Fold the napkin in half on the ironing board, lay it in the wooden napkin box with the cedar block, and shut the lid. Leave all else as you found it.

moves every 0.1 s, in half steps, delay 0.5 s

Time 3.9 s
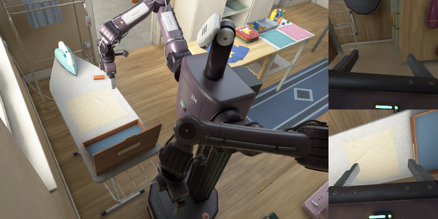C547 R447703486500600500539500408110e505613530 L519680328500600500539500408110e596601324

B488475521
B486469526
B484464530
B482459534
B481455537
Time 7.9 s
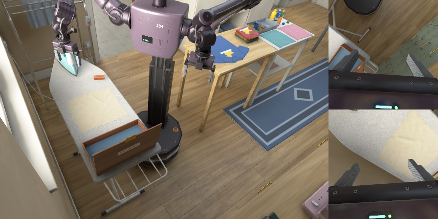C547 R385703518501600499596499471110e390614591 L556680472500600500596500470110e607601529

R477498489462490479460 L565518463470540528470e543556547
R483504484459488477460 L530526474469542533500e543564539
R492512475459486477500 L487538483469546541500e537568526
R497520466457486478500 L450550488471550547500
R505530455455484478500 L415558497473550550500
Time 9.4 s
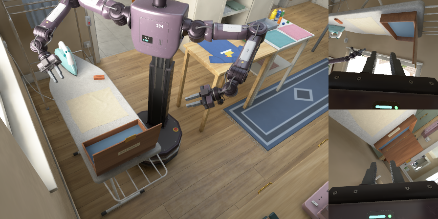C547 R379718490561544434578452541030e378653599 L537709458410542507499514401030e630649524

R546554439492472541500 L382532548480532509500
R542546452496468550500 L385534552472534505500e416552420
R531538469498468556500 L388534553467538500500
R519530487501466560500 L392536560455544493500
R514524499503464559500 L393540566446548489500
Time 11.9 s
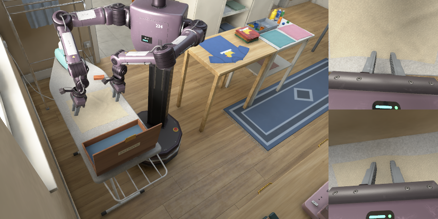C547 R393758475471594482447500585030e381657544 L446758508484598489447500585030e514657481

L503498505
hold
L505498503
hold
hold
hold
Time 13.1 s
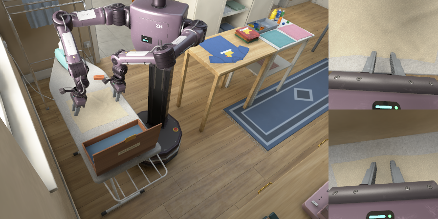C547 R393758475471594482447500585030e381657545 L446758508484598490447500585030e514657481

R500506498 L502508500e502518500
R502508501 L502510500e502514500
R503510503 L502510500e499514502
R502508501 L502510501498498500500e499514502
R502508501 L503510503
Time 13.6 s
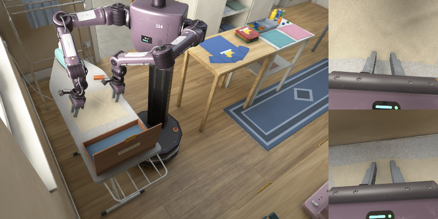C547 R391760474471594482447500585030e381658544 L445761508484598490447500585030e514660482

R502508501 L502508501
R502498501 L502498501
hold
L502498500
hold
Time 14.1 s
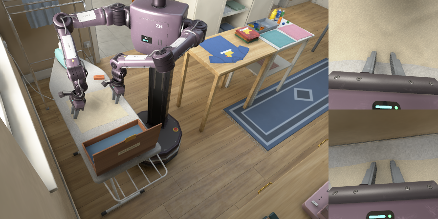C547 R391763474471594481447500585030e382659543 L445763508484598489446501584030e514663482

hold
hold
R500500502500500500490 L502500501500500500490
R500502502500500500490 L502502501500500500470
R500502502500500500490
hold
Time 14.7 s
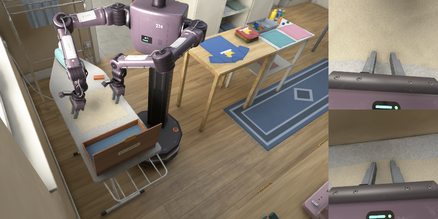C547 R391763474471594481447500585030e382659543 L445763508484598489446501584030e514663482

hold
R502502501500500500490
R502502500500500500490
R502502500500500500495
R502502501500500500495
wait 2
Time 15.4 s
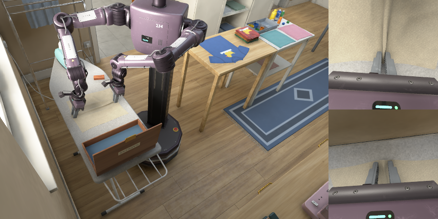C547 R391763474471594482447500585014e382659543 L445763508484598489446500584007e514663482

R502488501 L502486500
R502470501 L502468501
R502440501498500500495 L501442504
R503418503 L503422503
R503408505 L503408503
R503404503 L503404503
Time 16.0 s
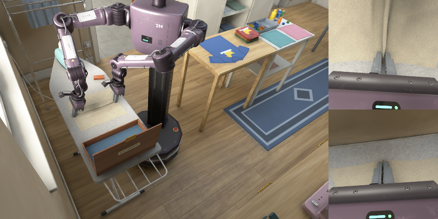C547 R391763474471594482447500585002e382659544 L445763508484598489446501584007e514663482

R500406502e501460506 L502406501500500500500e508434500
R502416500e506450499 L502416500e506428507
R507442494e510460489 L507444494e509448504
R513474486502500501500e514474476 L511476487e516472496
R518512475e522486455 L516510475502500501500e523498486
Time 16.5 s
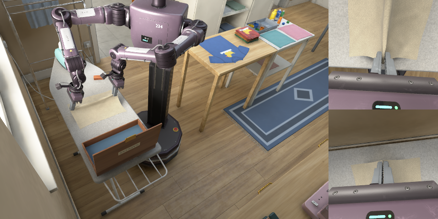C547 R391744474471594481447501584002e379652549 L445744508483598489447500585007e517652480

R524538465505500503500e528502439 L525538467505500503500
R528554458508500506500e541512419 L530554457510500506500
R532558455513500509500e555520408 L531560453513500509500
R536560454515500511500 L535562452515500511500
R538560453515500511500 L535562452515500511500
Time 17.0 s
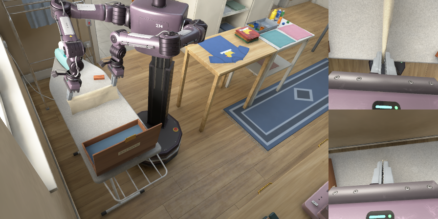C547 R392729472471594482447500585002e382642545 L446729506483598489447500585007e521640479

R534560454513500509500 L534560454515500511500
R532558455513500509500 L532558457515500511500
R528552462513498509500 L529552460513500509500
R523542469511498510500 L525544467510500508500
R517528479508500506500 L517530479508500506500
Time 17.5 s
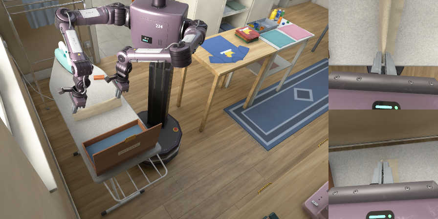C547 R400745459464593493447486584002e398649521 L454745493477597500447487584007e537651471

R510514489505500503528 L510516489505500503523
R504504499 L503506497
L500500500500500500500
hold
hold
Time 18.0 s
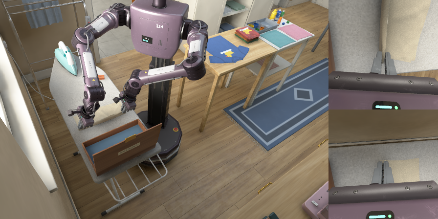C547 R408760448457590504449472581002e420661506 L461760482469594512449472581007e550661468

hold
R500498502498500500500
R500496502496500499500 L502496501496500499500
R500492502493500496500 L502492501490500494500
R502486501485500489500 L502486500485500489500
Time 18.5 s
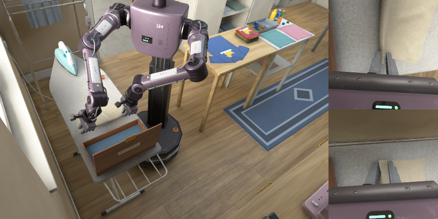C547 R408761447456590505449470581030e422663506 L462761481468594514449471581026e551661468

R502480501478500485500 L500480500478500487500
R502478501476500486500 L502478500476500486500
R504478499476500486500 L502480500478500485500e451468510
R506482499483500488500 L503484497483500488500e459476510
R504488501490500492500e481492513 L503490497488500493500
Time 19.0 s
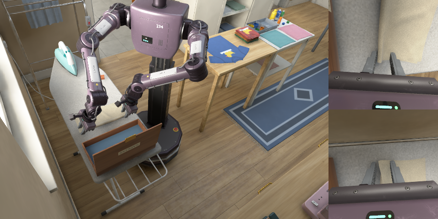C547 R409760446459591501448475582030e416660508 L462760480471595509448476582030e548659468

R506494499
R504496499498500499500
R503502503 L505500503
hold
hold
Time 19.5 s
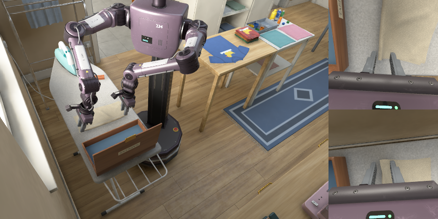C547 R409756446470594483447498585030e402655517 L462756479482598491447498585030e538652470

hold
R503498503
R503498505
hold
hold
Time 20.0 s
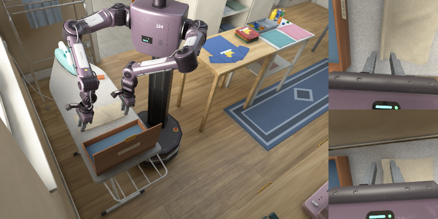C547 R409755446471594481446500584030e401654518 L462755479483598490447500585030e538651471

hold
R505506503 L502508500
R509514502500502500500 L503518497
R509524502 L503526495500502500500
R509528502500502502470 L502530493498502500470
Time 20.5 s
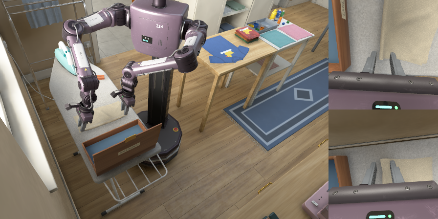C547 R409755446471594481446500584030e401654518 L462755479483598490447500585030e538651471

R505524503 L501524498
R504514501 L502514500500500500500
hold
R501500504 L503500503
hold
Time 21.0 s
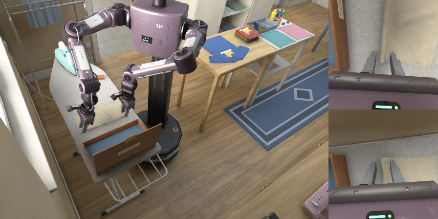C547 R410760446471594482448500585030e403657517 L462761478483598489448500585030e537655471

hold
R502498501
hold
hold
hold
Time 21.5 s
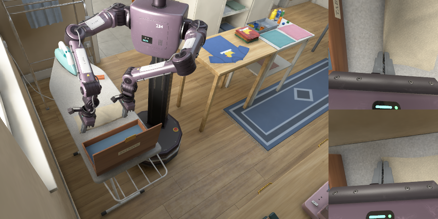C547 R411762446471594482448500585002e403659516 L462763478483598489448500585002e536656471

R502482501 L502482501
R502462500 L504462501
R504434499 L506436499
R507412496498500499500 L507414496
R510398491497500497500 L511400493497500497500
R513394486495498497500 L513396486495498495500
R515394478491498496500e500452508 L516396482490498494500
R520398472488498493500e502454508 L519398477487498491500
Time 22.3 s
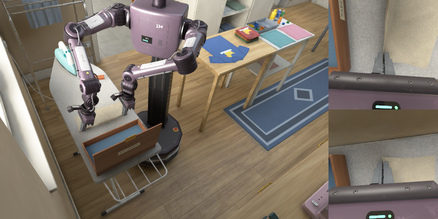C547 R411755446471594482448500585002e402655517 L463755477483598489448500585002e539651470

R526408465485498491500 L523408467485498489500e500424525
R532422455483498488500 L529422460483498488500e498420532
R541448440478498485500 L540448447478498485500e492430535
R550472428473498484500 L549474432475498482500e488450528
R556492420473498482500 L553492423473498482500e487476516
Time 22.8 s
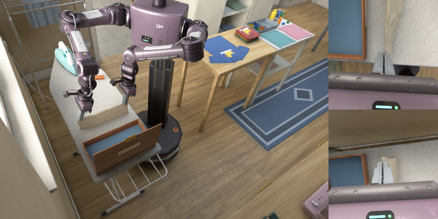C547 R414726441475594475447508584002e399641521 L466727473487598482447508584002e543634472

R557506417473498482500 L554504420473498484500e489494507
R555518422476498486500 L555518424476498486500
R552524429478500487500 L553526431480498486500
R549528434481500488500 L548528436483500488500
R544530439483500490500 L544528439483500490500e500530484
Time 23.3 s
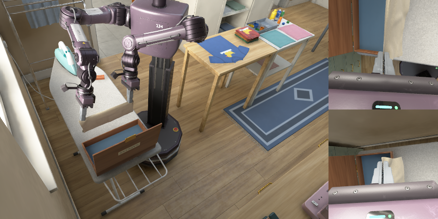C547 R426714423489589455448533579002e402640520 L477715456501592462448533579002e542618480

R538526447488500493500 L541526448488500493500
R534522456491500496500 L534522456493500496500
R529518466 L528516464
R521514476 L520514474
R510516491 L510518491
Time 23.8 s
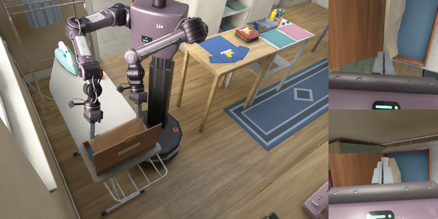C547 R439721403500580440453553571002e409650512 L490722436513583445453553570002e541622478

R498524507 L500524506
R485534522503500503500 L485532522503500503500
R476540535508500506500 L476540535507500504500
R472546544512500507500 L473546542512500507500e496544484
R471552549515500509500 L472552546515500511500e503554481
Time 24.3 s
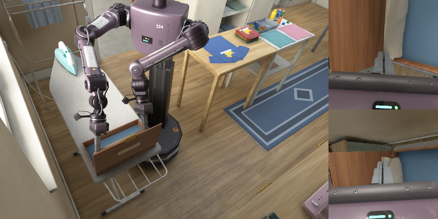C547 R446727394501578437454556569002e419655507 L496727427514581443454556569002e544626475

R471556549517500512500 L473556548517500512500
R473556548517500512500 L471556549517500512500
R472552546517500512500 L472554546516500513500
R471552547515500511500 L472552546516500513500
R477546539513500509500e513510495 L477546539515500509500
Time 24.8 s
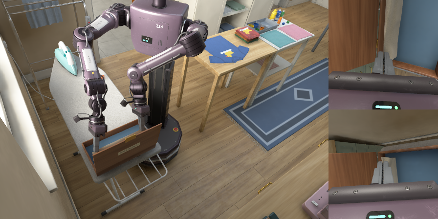C547 R439739403497582443451548573002e415658509 L490739436510586450451548573002e542635472

R481538532510500508500e518512489 L481538532510500508500
R489524521508500506500 L489526521505502505500
R493514514505500503514 L495514512503500503514
R498506507 L500506506502500501500
L501500504
